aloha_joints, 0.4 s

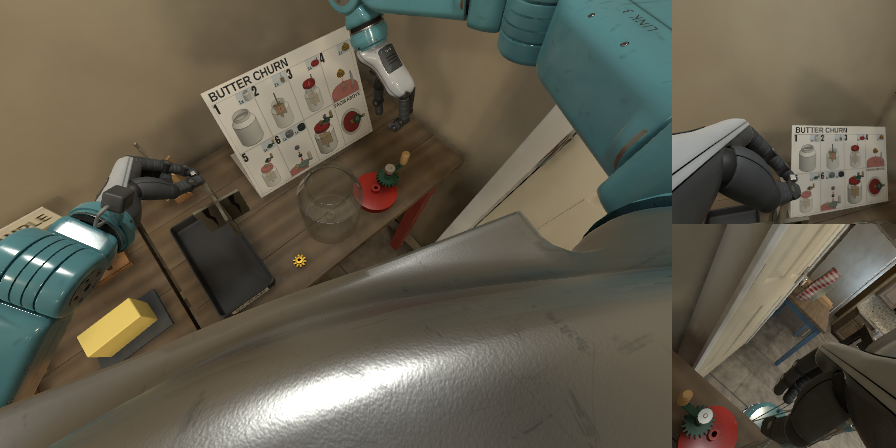R joints 84 27 -99 60 99 -112 -166, 457 -279 294, 0 0 -100, -94 -33 0, 28, tips 15 25 125, 21 68 126, 4 69 125. L joints 10 38 -33 140 10 -66 95, 400 98 354, 28 -71 -64, -93 -36 0, 0, tips 14 -38 124, 16 -53 126, 6 -45 62. Torso joints 480. Base. Camera 80 -21 734, 39 -15 -91, -36 -93 0
[0.169, 0.661, -0.576, 2.442, 0.182, -1.157, 1.663, 0.00, 0.014, -0.038, 0.124, 0.016, -0.053, 0.126, 0.006, -0.045, 0.062, 1.462, 0.476, -1.727, 1.039, 1.733, -1.947, -2.895, 0.29, 0.015, 0.025, 0.125, 0.021, 0.068, 0.126, 0.004, 0.069, 0.125, 0.480, 0.000, 0.000, 0.000]

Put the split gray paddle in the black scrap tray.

[-0.241, 0.724, -0.482, 2.422, -0.118, -0.891, 1.783, 0.00, 0.019, -0.057, 0.117, 0.020, -0.033, 0.117, 0.006, -0.045, 0.062, 1.461, 0.474, -1.728, 1.036, 1.732, -1.946, -2.896, 0.30, 0.015, 0.025, 0.125, 0.021, 0.068, 0.125, 0.004, 0.069, 0.126, 0.481, 0.000, 0.000, 0.000]
